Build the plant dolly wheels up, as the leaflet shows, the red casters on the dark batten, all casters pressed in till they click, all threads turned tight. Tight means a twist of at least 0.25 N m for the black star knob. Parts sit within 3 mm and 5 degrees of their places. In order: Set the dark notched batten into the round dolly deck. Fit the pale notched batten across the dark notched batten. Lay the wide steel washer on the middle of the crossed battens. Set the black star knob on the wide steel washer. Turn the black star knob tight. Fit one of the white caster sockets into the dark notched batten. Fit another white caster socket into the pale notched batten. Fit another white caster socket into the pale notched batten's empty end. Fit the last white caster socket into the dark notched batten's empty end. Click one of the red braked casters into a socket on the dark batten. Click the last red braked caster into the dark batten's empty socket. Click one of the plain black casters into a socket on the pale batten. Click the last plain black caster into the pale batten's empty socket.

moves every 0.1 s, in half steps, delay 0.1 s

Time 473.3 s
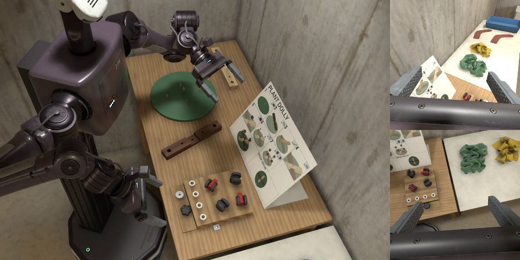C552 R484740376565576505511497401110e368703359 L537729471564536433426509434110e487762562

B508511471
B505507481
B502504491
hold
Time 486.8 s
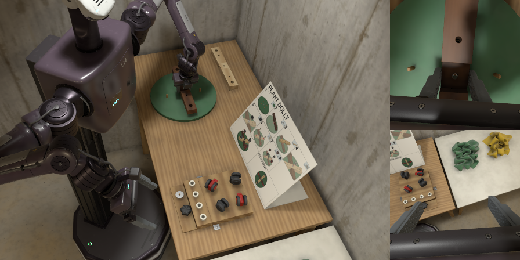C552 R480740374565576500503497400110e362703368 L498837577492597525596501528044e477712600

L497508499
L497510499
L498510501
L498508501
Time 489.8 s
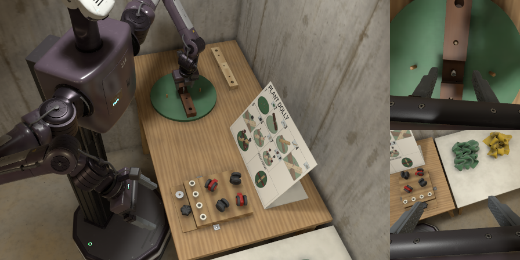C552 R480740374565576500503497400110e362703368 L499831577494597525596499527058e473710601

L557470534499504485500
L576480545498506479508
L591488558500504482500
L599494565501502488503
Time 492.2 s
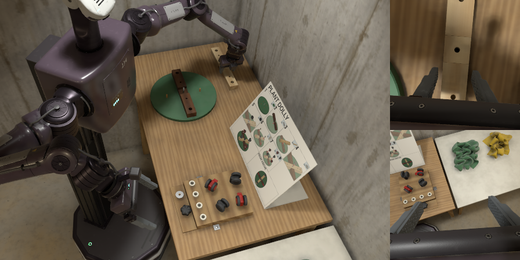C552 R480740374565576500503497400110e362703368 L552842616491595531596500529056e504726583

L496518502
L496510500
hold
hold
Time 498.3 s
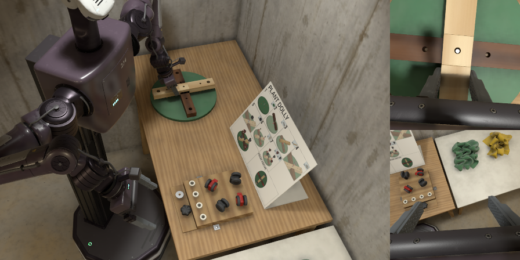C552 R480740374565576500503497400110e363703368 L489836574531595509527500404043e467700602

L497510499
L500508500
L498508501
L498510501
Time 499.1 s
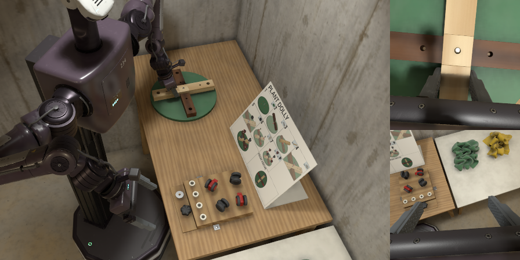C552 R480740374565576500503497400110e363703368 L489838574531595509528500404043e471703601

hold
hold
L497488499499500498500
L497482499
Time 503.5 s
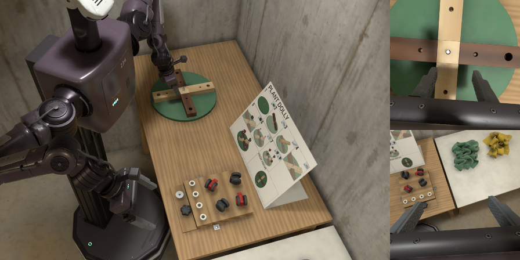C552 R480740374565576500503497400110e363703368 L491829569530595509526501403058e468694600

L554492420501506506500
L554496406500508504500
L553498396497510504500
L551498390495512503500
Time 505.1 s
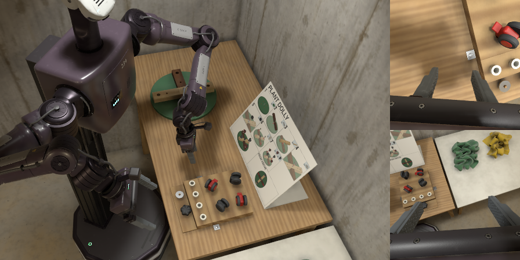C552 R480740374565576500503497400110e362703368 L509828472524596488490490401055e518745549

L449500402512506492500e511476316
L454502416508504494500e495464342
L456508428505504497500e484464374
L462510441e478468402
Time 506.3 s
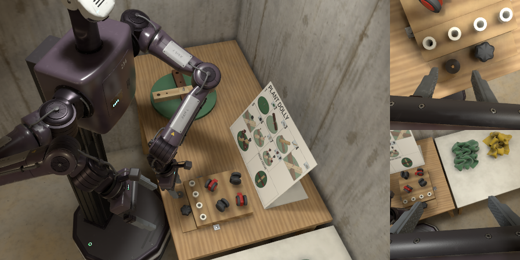C552 R480740373565576500503497400110e362703368 L494832439529596496485500401055e517736494

L500500504
hold
L500498504
hold
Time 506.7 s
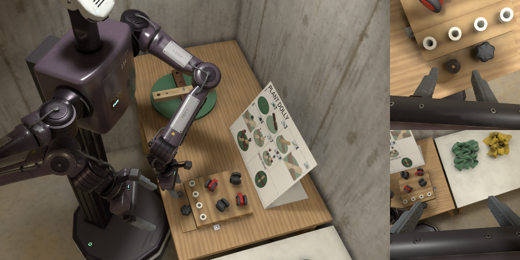C552 R480740373565576500503497400110e362703368 L494833439529596496485500401055e517736495

hold
hold
L504514503499500498495
L509528505
L512536505
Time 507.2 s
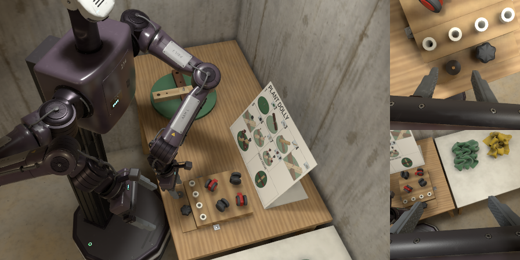C552 R480740373565576500503497400110e362703368 L495835440529595496484500401055e517736495

L511538504
L506534504500500500495
L504522503
L499510503499500498497
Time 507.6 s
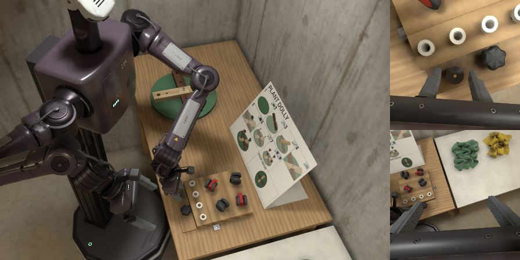C552 R480740373565576500503497400110e362703368 L497842440529595496485500401045e515740495

hold
hold
L499498503498500501495
hold
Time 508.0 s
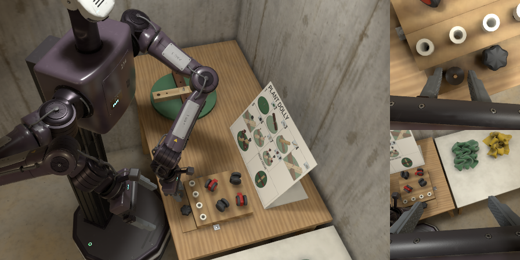C552 R480740373565576500503497400110e362703368 L497843440530595495485500401037e515740495

L501498502500500500495
hold
L498498501500500500495
hold
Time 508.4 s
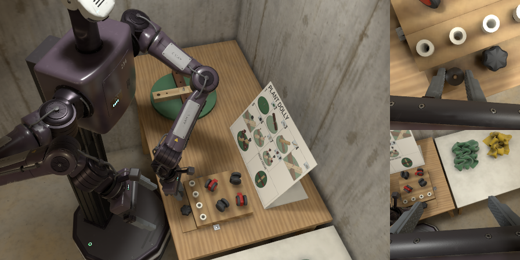C552 R480740373565576500503497400110e362703368 L497843440530595495485500401029e515740496

L499500503500500500495
hold
L499500503500500500495
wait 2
L499484503
L499466507
L503454519498496501500
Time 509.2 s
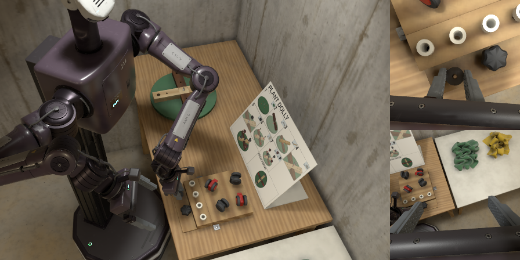C552 R480740373565576500503497400110e362703368 L497842440530595495485500401029e515740496

L508450534496492502500
L523458551496490504500
L540470563494490505500
L547480577490488507500
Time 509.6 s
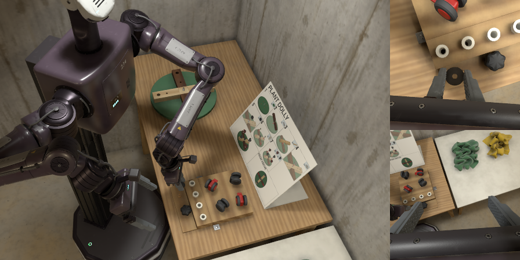C552 R480740373565576500503497400110e362703368 L499832446528596495489497401029e521735504

L548484588486486507500e528468629
L547490599482484509500e515464653
L547492608481482507500e495466670
L544494616487478504500e474470660
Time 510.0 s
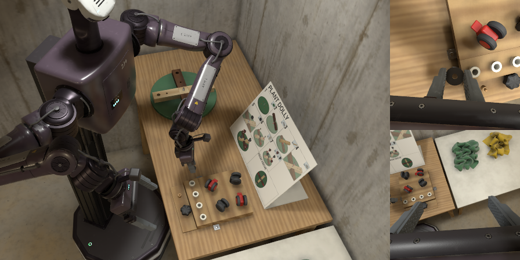C552 R480740373565576500503497400110e362703368 L510829465524596488500487401029e527728532

L537494620492474502500e460470640
L530496624498470501500e450474621
L521496628504468498500e442478609
L510496629506468499500e430484606
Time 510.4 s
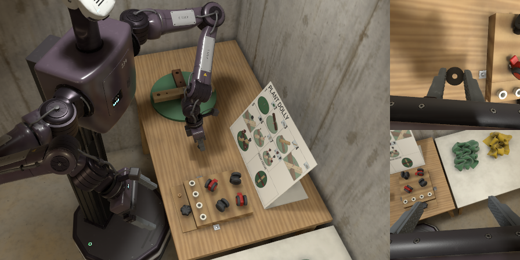C552 R480740374565576500503497400110e362703368 L519828491524596485520481404029e519721564

L499496628506466499500e414492601
L484496631507466501500e409484587
L474496631510468502500e408478572
L464496625514468502500e411484560
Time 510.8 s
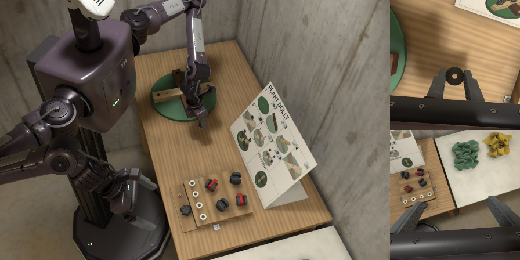C552 R480740374565576500503497400110e362703368 L519827519527596496543485411029e501718587

L454496623518468505500
L447496622518470505500
L443498615515474504500
L442500604510478502500
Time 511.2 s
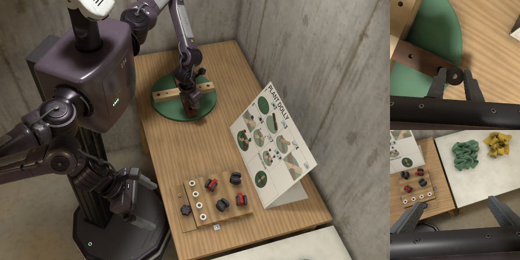C552 R480740374565576500503497400110e362703368 L510826546523596513563496423029e481713598

L445502592506482499500
L449506577504486498500
L456510564502490499500e456462502
L476514546e484476499
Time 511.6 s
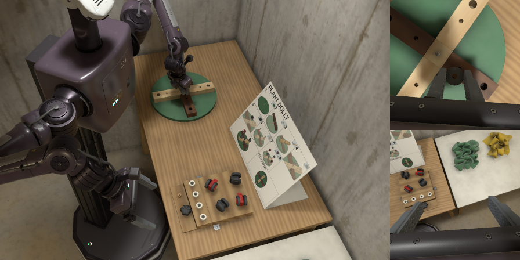C552 R480740374565576500503497400110e363703368 L498827566520596522574500432029e462705603

L494516528e502492499
L500512513
hold
hold
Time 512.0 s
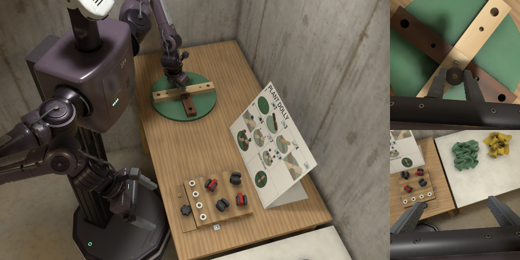C552 R480740374565576500503497400110e363703368 L495830574520596522575500434029e461702603

hold
hold
hold
hold
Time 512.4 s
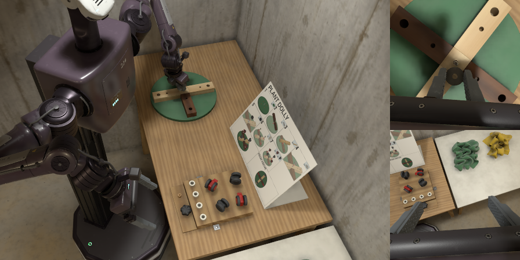C552 R480740374565576500503497400110e363703368 L495830574520596522575500434029e461702603

L499500498
hold
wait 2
L499498503
L503500505
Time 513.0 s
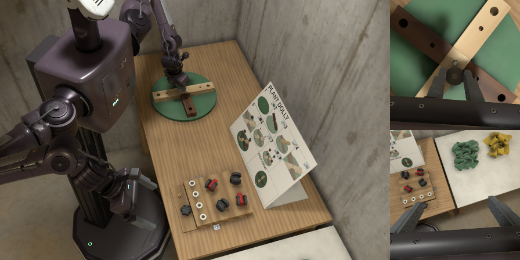C552 R480740374565576500503497400110e363703368 L495830573520596522575500434029e461702603

L504500509501498497500
L507500510
L505500511
L504502509
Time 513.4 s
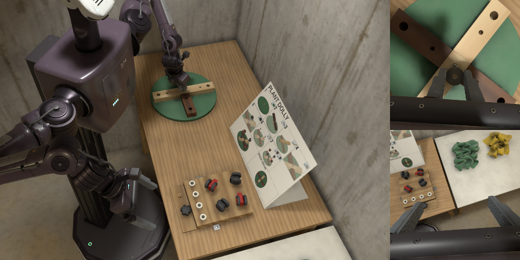C552 R480740374565576500503497400110e363703368 L497830575520595523575500434029e461702603

L504502507
L505504506
L506504508
L504506507
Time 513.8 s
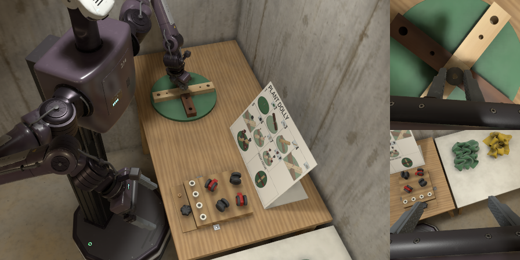C552 R480740374565576500503497400110e363703368 L498831577520595523575500434029e462702603

L499508503
L497510499
L498510501
L498510501
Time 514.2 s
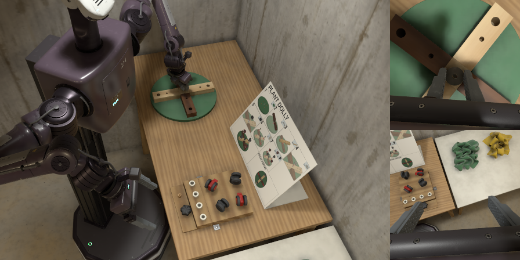C552 R480740374565576500503497400110e363703368 L499833577520595523575500434029e463703602

L497510499e519504497
L497510499e519506497
L498510501e519502497
Le514502497
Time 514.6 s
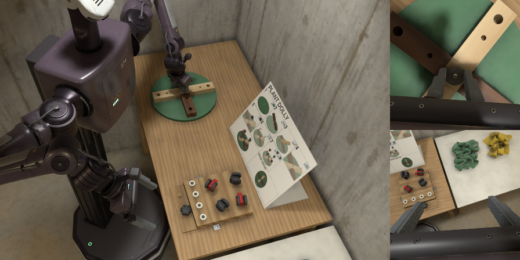C552 R480740374565576500503497400110e363703368 L499835577520595523575500434029e467704602

hold
hold
hold
L497498499500500500515
hold
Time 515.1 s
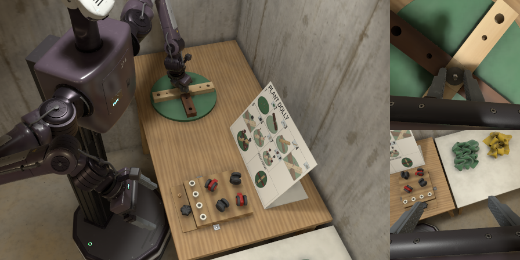C552 R480740374565576500503497400110e363703368 L499836577520595523575500434029e469704602

hold
L498498501
hold
hold
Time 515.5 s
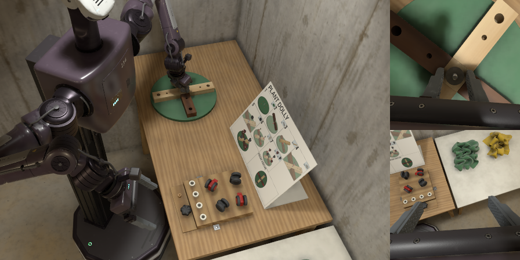C552 R480740374565576500503497400110e363703368 L499836577520595523575500434043e468704602

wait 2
L498484501
L500468496
L504464476498502501500
L511468454499504503500
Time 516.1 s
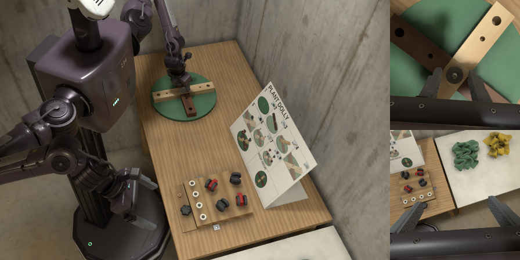C552 R480740374565576500503497400110e363703368 L499833577520595523575500434044e466702602

L530476438499504503500
L547484423496506502500
L557490407494508501500
L556492392489510501503
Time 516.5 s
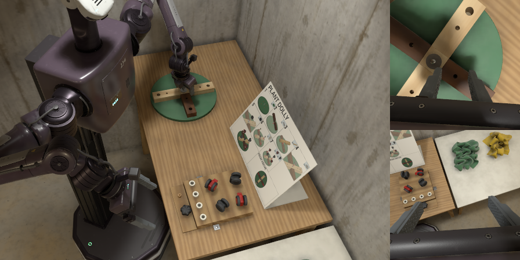C552 R480740374565576500503497400110e363703368 L505827564520596520573500432044e471706601

L551494383485512496500
L549494378483516493504
L545494375480516492500
L540496373480516492506e572530456
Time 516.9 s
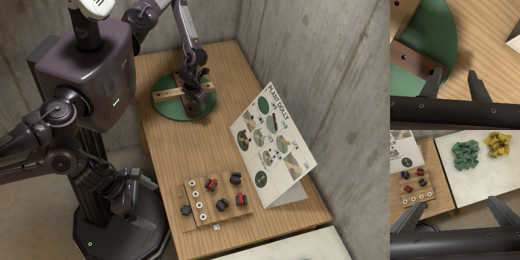C552 R480740374565576500503497400110e362703368 L517826539523597508566491425044e488715595

L532496370484516495500e581532442
L525496370486514498500e583532428
L513496369488514499500
L505496370489514501503
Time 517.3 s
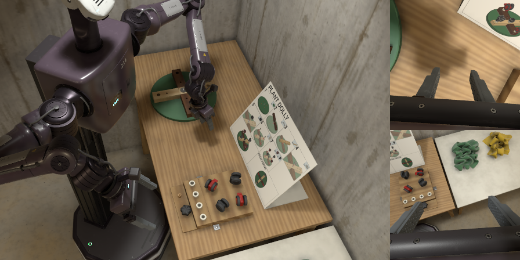C552 R480740374565576500503497400110e362703368 L525825510527596493556479420050e505723582

L494494371490514503500
L484494372492514502500
L473496373496512506500e551526383
L467498376503510510503e545522366
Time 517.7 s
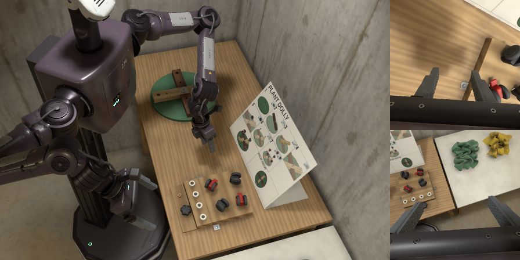C552 R480740374565576500503497400110e362703368 L524824481524596484548474416053e519730562

L462496378510510515500e533518350
L453496383516510519500
L446498386519510520500e502498332
L442500388518510518500e490468331
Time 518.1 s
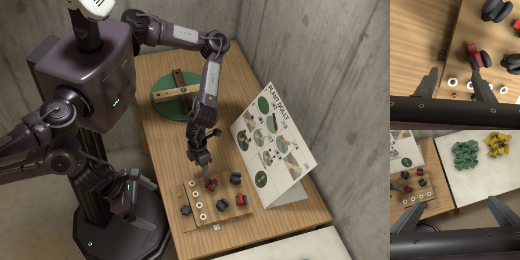C552 R480740373565576500503497400110e362703368 L516824454512599489544485411056e526734530

L444502400512508512500e474472352
L446508413508506507503e462480378
L455520426503506505500e458498407
L470530439500506504500e458512429
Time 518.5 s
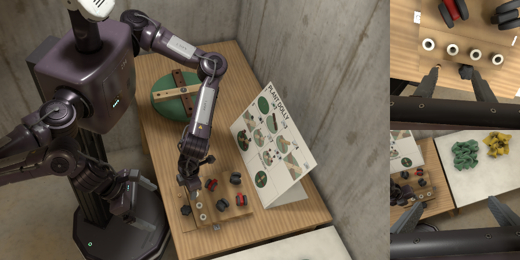C552 R480740373565576500503497400110e362703368 L504826431502600500540499408056e520729498

L484534463
L495530485
L501518497
hold
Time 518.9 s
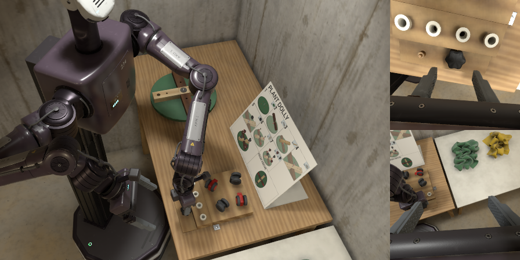C552 R480740373565576500503497400110e362703368 L500833422500600500537501407059e514732487

hold
hold
hold
hold
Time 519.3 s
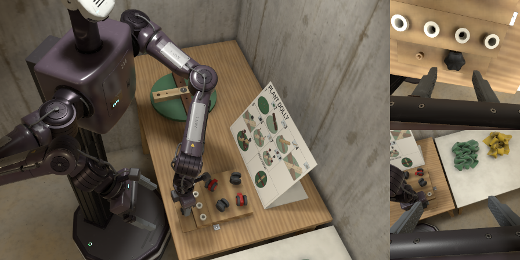C552 R480740373565576500503497400110e362703368 L500833422500600500537500407059e513733487

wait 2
L498498505
hold
L500498504
hold
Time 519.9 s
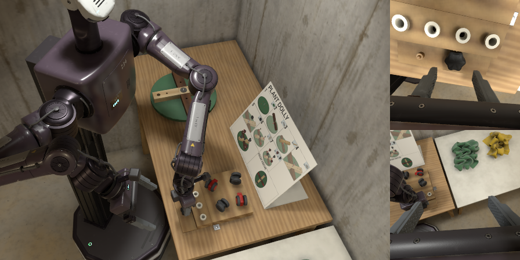C552 R480740373565576500503497400110e362703368 L500833422500600500537500407059e514733488

hold
hold
L503512505500500500496
L508526507500502500493
L508538507
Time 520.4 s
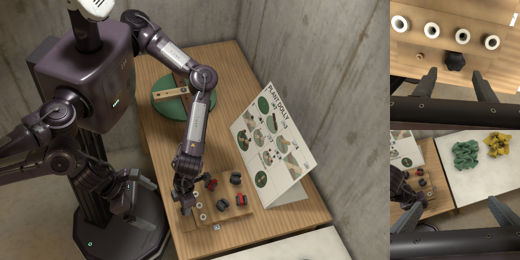C552 R480740373565576500503497400110e362703368 L501834422500600500537500407059e514733488

L508540507
L503534505
L500524504
hold
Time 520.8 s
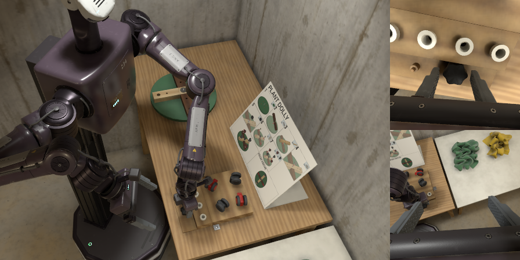C552 R480740373565576500503497400110e362703368 L502843423500600500536500407052e511737487

hold
L499498503500500500460
L499498503500500500460
L499498503500500500460
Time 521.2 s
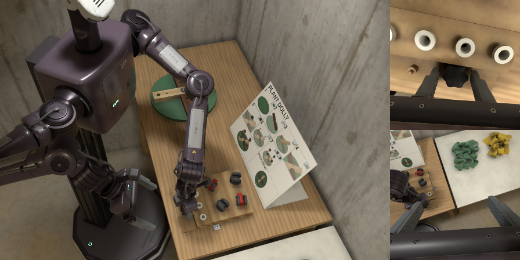C552 R480740373565576500503497400110e362703368 L502844423500600500536500407052e511738487

hold
L499498503500500500460
L499498503500500500490
L499500503499500498490
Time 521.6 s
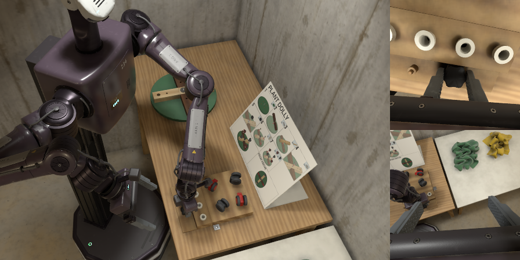C552 R480740373565576500503497400110e362703368 L502844423500600501536501407035e511738487

L499500503499500498490
hold
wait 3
L499482503
L499464503498498501500
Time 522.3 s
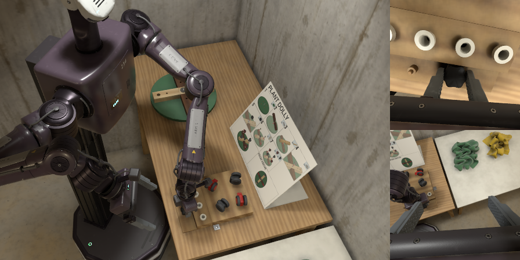C552 R480740373565576500503497400110e362703368 L502844423500600500536500407035e511738487

L500442509498488501500
L501428520497474499500
L511428539495464498500
L520438559492460497500
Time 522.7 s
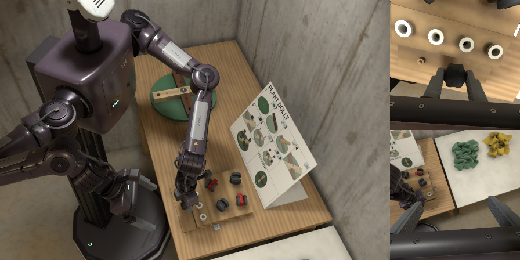C552 R480740373565576500503497400110e362703368 L503833425501600499545499411035e516734492

L531456576489454496500e543480597
L537470589484448495500
L539482601479440493500
L540492612476434492500
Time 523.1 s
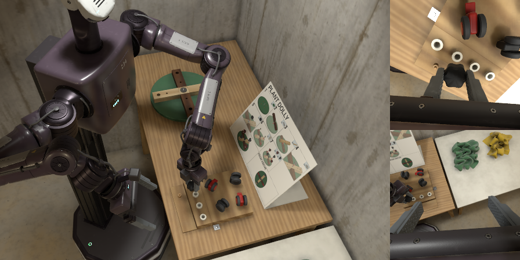C552 R480740373565576500503497400110e362703368 L509823440506599491573489432035e526730514

L538496617479430493500
L534498617479426495500
L529500617484424499500e466492626
L523502618489424505500e461486611
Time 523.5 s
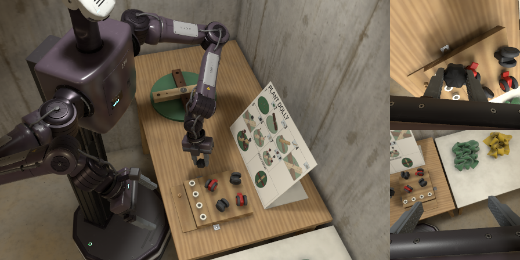C552 R480740374565576500503497400110e362703368 L518821465519596480596477482035e524731547

L517502619491424509500e454482601
L511502617491422509500
L507500617492422506500
L500502618492424506500
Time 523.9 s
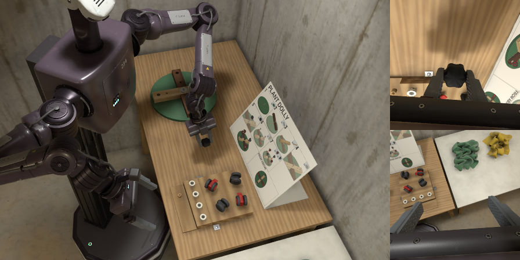C552 R480740373565576500503497400110e362703368 L522822491524596486590483540035e514727571

L495500616491424504500
L489500617494422505500
L482502621495422509500
L476502619495424513500
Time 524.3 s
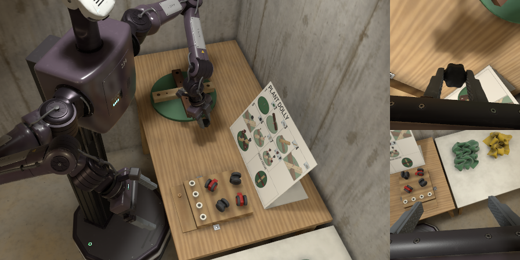C552 R480740374565576500503497400110e362703368 L522822516526596495552490585035e498721588

L470502620494426519500
L464502621493428521500
L457502621493430521500
L454502619492434520500e420460524
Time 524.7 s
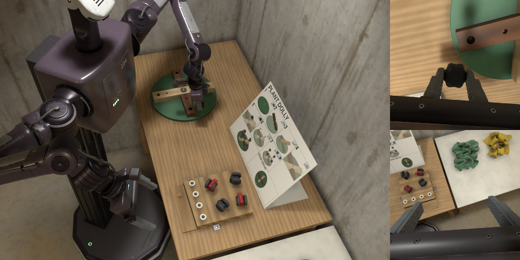C552 R480740374565576500503497400110e362703368 L516822543513599503499498600035e481711598

L454502610494440514500e421464517
L455506603495448512500e429470510
L459510589496458506500e448472503
L468512571499468503500e467476501
